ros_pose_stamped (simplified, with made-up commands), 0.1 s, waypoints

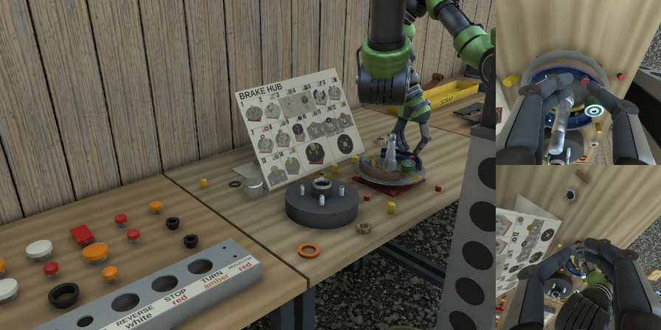R 378 -259 284, 0 0 -100, -80 -60 0, 18, tips 0 -18 145, 12 17 147, -12 17 146. L 235 -161 95, 0 1 -100, -100 -2 0, 20, tips 0 21 148, 12 -16 147, -12 -16 146. Base. Camera -429 914 618, 73 -54 -43, -61 -79 -5
right_pose: {position: {x: 0.3777, y: -0.2595, z: 0.2840}, orientation: {x: 0.896, y: -0.445, z: 0.001, w: 0.001}}
right_gripper: {position: 0.0175}
right_thumb: {thumb_x: 0.0000, thumb_y: -0.0178, thumb_z: 0.1452}
right_index: {index_x: 0.0115, index_y: 0.0172, index_z: 0.1469}
right_middle: {middle_x: -0.0115, middle_y: 0.0165, middle_z: 0.1461}
left_pose: {position: {x: 0.2350, y: -0.1609, z: 0.0954}, orientation: {x: -0.714, y: 0.700, z: 0.004, w: 0.000}}
left_gripper: {position: 0.0200}
left_thumb: {thumb_x: 0.0000, thumb_y: 0.0211, thumb_z: 0.1476}
left_index: {index_x: 0.0115, index_y: -0.0163, index_z: 0.1469}
left_middle: {middle_x: -0.0115, middle_y: -0.0157, middle_z: 0.1462}
base: {forward: 0.0000, left: 0.0000, turn_left: 0.000}

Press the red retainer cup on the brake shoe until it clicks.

right_pose: {position: {x: 0.3791, y: -0.2589, z: 0.2831}, orientation: {x: 0.896, y: -0.445, z: 0.001, w: 0.001}}
right_gripper: {position: 0.0180}
right_thumb: {thumb_x: 0.0000, thumb_y: -0.0179, thumb_z: 0.1452}
right_index: {index_x: 0.0115, index_y: 0.0170, index_z: 0.1470}
right_middle: {middle_x: -0.0115, middle_y: 0.0161, middle_z: 0.1461}
left_pose: {position: {x: 0.2375, y: -0.1602, z: 0.0902}, orientation: {x: -0.716, y: 0.698, z: -0.001, w: 0.003}}
left_gripper: {position: 0.0162}
left_thumb: {thumb_x: 0.0000, thumb_y: 0.0181, thumb_z: 0.1460}
left_index: {index_x: 0.0115, index_y: -0.0167, index_z: 0.1461}
left_middle: {middle_x: -0.0115, middle_y: -0.0145, middle_z: 0.1461}
base: {forward: 0.0002, left: 0.0007, turn_left: 0.000}
